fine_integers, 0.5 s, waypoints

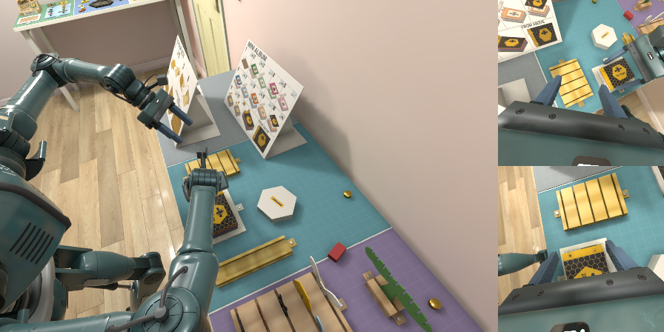R 467 64 82, 4 56 -83, 100 -5 1, 88. L 465 212 198, 52 -38 -77, -59 -81 0, 70. Base. Camera 434 -433 711, 22 62 -75, 91 -40 -7
46673,6450,8190,-19319,-18417,-6065,8799,46456,21186,19785,26266,-8599,9569,7027,0,0,0

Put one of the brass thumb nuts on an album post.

49487,-796,11041,-24792,-12582,-8019,4217,46448,21182,19799,26269,-8600,9571,7027,-10,-3,0
